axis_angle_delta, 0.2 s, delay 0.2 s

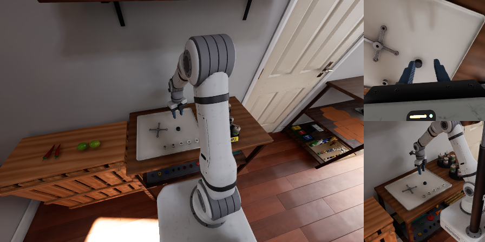R 556 37 959, 0 -1 -100, 37 -93 1, 42. Base. Camera 0 133 1527, 65 -14 -74, -22 -98 0

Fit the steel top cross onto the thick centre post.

position: -1.3 10.2 -2.1; rotation: 0.03 0.04 1.00 8.5
base: 0.0 0.0 0.0
